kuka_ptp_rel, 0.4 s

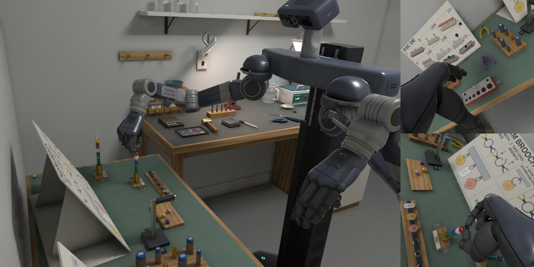R joints 48 70 -65 80 78 -75 -22, 578 -216 129, 0 0 -100, 71 70 1, 1, tips 17 34 106, 19 56 108, 7 45 64, -10 42 57, -22 41 52. L joints 87 68 -44 110 74 -103 6, 383 420 232, 0 0 -100, -100 0 0, 96, tips 15 12 123, 21 -106 124, 4 -106 125, -13 -107 122, -28 -104 102. Torso joints 536. Base. Camera 897 806 617, -46 -81 -36, -88 48 5

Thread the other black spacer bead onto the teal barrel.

R: PTP_REL {A1 -0.02, A2 -0.35, A3 -0.14, A4 -0.10, A5 -0.23, A6 0.23, A7 -0.19}
R: GRIP(0.5)
R: SET_thumb({thumb_x 0.1, thumb_y -1.4, thumb_z 1.4})
R: SET_index({index_x -0.7, index_y 1.2, index_z 1.3})
R: SET_middle({middle_x 0.0, middle_y -1.1, middle_z 3.3})
R: SET_ring({ring_x 0.1, ring_y -1.4, ring_z 3.3})
R: SET_little({little_x 0.5, little_y -0.1, little_z 1.3})
L: PTP_REL {A1 -0.05, A2 0.02, A3 -0.02, A4 -0.03, A5 -0.03, A6 0.01, A7 0.03}
